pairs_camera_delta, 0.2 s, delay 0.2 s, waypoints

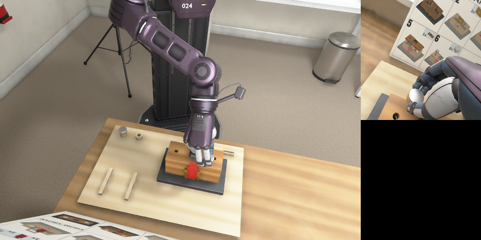R 68 89 638, 19 73 66, -34 68 -65, 18, tips 13 24 105, 20 55 105, 5 54 106, -8 35 47, -18 35 43. Camera 649, 4 -69 -73

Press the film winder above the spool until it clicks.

position x=+12 y=-9 z=+10 rotation rx=-0.1 ry=+0.0 rz=+0.1 grip=-15 thumb thumb_x=+1 thumb_y=+11 thumb_z=-3 index index_x=+0 index_y=-3 index_z=+0 middle middle_x=+0 middle_y=-5 middle_z=-1 ring ring_x=+0 ring_y=-1 ring_z=+1 little little_x=+0 little_y=+0 little_z=+0
